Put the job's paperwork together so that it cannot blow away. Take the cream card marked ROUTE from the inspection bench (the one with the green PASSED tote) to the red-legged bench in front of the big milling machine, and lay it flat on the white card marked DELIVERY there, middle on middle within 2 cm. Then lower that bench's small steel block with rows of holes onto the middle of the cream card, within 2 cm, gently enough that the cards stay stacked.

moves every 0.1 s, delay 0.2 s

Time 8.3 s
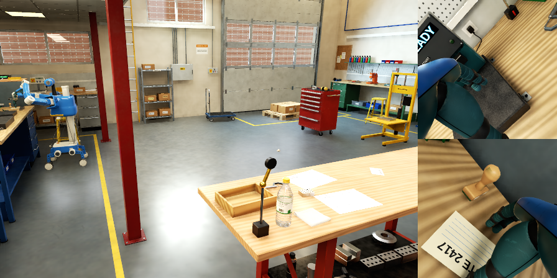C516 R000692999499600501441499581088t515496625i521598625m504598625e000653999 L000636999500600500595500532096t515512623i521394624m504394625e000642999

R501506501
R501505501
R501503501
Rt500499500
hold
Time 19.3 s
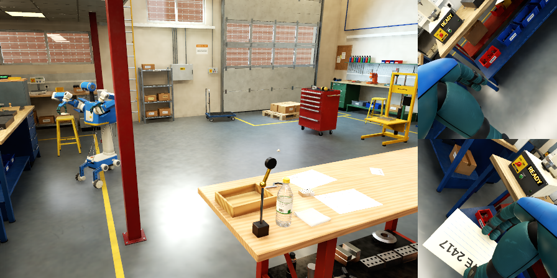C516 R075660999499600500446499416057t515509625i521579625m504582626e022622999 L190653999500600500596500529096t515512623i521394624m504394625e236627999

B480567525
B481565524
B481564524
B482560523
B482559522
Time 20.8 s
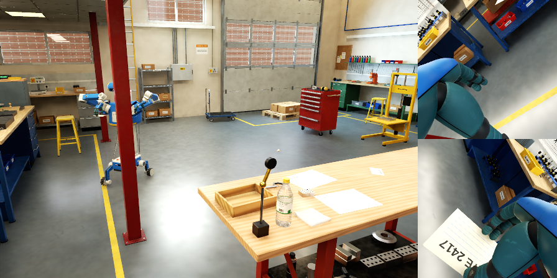C516 R188660999500600499466499406057t515509625i521579625m504582626e118622999 L307653999500600500587500550096t515512623i521394624m504394625e332627999

B492529511
B493526510
B494522509
B494519507
B495516506
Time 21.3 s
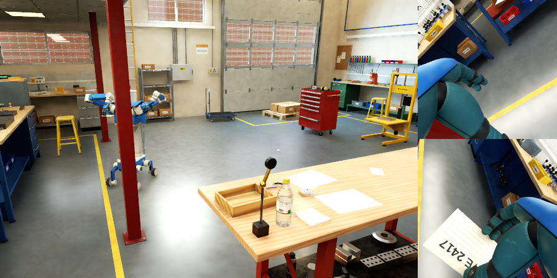C516 R209660999499600499470499405057t515509625i521579625m504582626e138622999 L329653999500600500585500553096t515512623i521394624m504394625e351627999

B496513505
B498509504
B499506502
R498499501
B500502501
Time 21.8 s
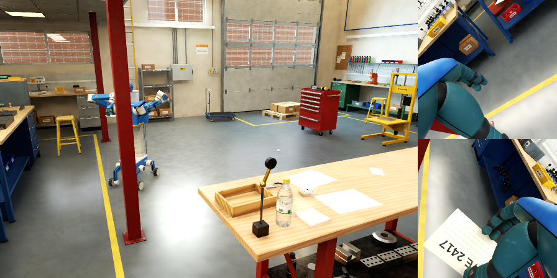C516 R219660999499600499472499404057t515509625i521579625m504582626e147622999 L338653999500600500584500555096t515512623i521394624m504394625e360627999

B503503502
B506507502
B509510503
B511513505
B513515507
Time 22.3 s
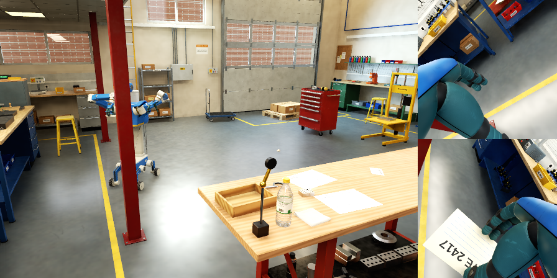C516 R220660999500600499472499404057t515509625i521579625m504582626e149622999 L340652999500600500583500555096t515512623i521394624m504394625e362627999

B515518508
B518521508
B521524509
B523526511
B525529512
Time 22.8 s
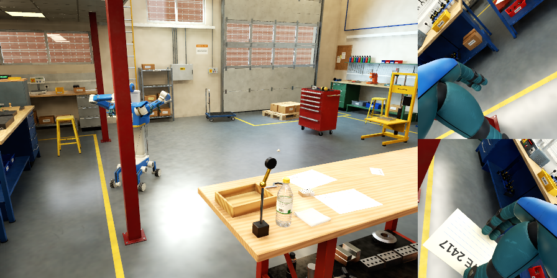C516 R232660999500600499475499403057t515509625i521579625m504582626e160622999 L351652999500600500582500558096t515512623i521394624m504394625e371627999

B527532513
B529535514
B531537515
B534540516
B535541517
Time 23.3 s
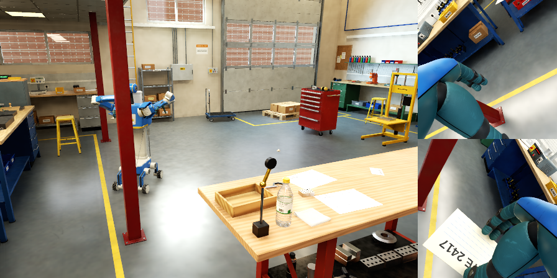C516 R249660999500600499479499402057t515509625i521579625m504582626e173622999 L368653999500600500579500561096t515512623i521394624m504394625e382627999

B537543518
B539546519
B540547519
B541549520
B542550521
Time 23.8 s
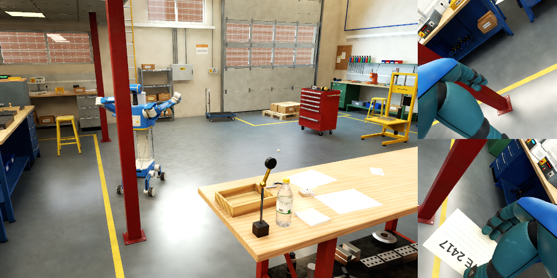C516 R279660999500600499486499401057t515509625i521579625m504582626e201622999 L396653999500600500574500567096t515512623i521394624m504394625e405627999

B544553522
B545554522
B547555522
B548557523
B548557523
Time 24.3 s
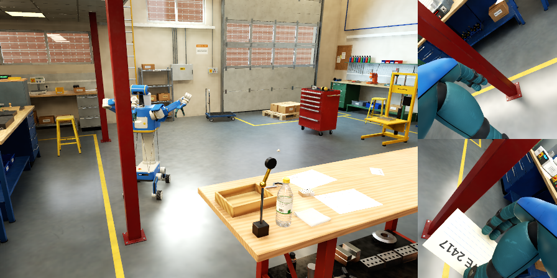C516 R314660985500600499494499400057t515509625i521579625m504582626e233622999 L429653999500600500569500572096t515512623i521394624m504394625e431627999

B549559524
B549559524
B550561525
B551561525
B551560524
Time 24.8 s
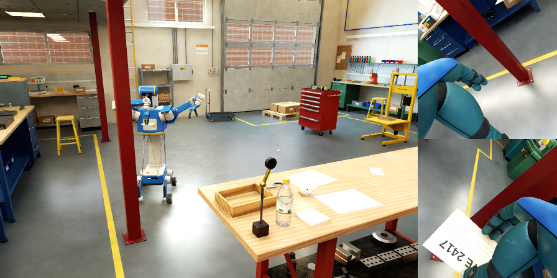C516 R350660961500600499502499400057t515509625i521579625m504582626e262622997 L463653999500600500563500578096t515512623i521394624m504394625e454627999

B550560524
B551561525
B550560525
B551560525
B549559524
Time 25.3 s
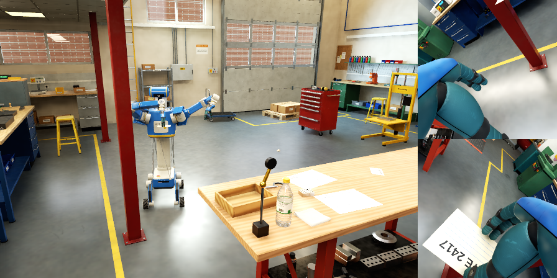C516 R395660938500600499511499401057t515509625i521579625m504582626e304622965 L503653987500600500556500583096t515512623i521394624m504394625e486627999

B549559524
B549559524
B549558523
B548557523
B547556523
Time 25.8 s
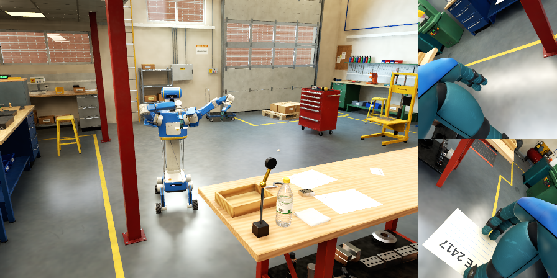C516 R439660919500600499520499402057t515509625i521579625m504582626e347622938 L543653978500600500548500588096t515512623i521394624m504394625e518627999

B545554522
B544553521
B543551521
B542549521
B540547519
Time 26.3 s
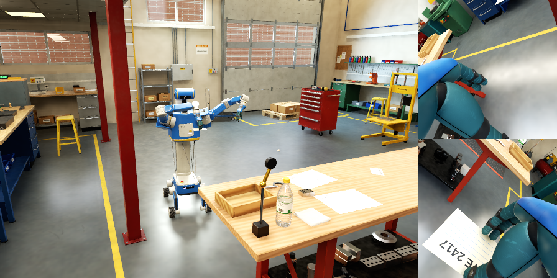C516 R483660905500600499528499404057t515509625i521579625m504582626e389622916 L581653973500600500541500591096t515512623i521394624m504394625e549627999

B539546519
B536544518
B535541517
B534540516
B531536515
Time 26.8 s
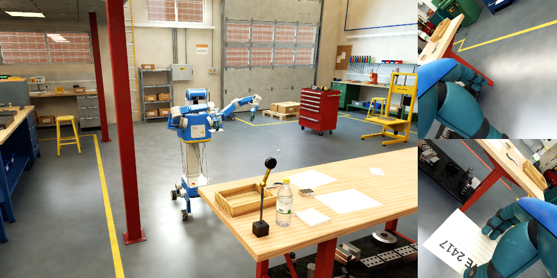C516 R523660896500600499535499406057t515509625i521579625m504582626e433622898 L616653970500600500534500594096t515512623i521394624m504394625e581627999

B529534514
B527532513
B525529512
B523527511
B520524510
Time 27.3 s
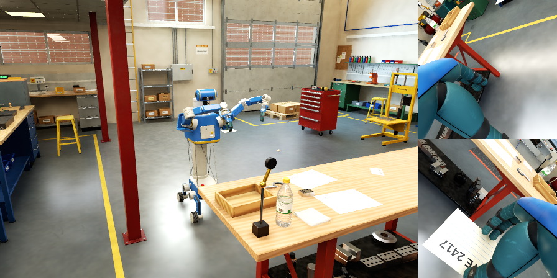C516 R548660891500600499539499408057t515509625i521579625m504582626e455622890 L638653970500600500530500596096t515512623i521394624m504394625e597627999

B518521509
B516518507
B513515506
B511513505
B508510504
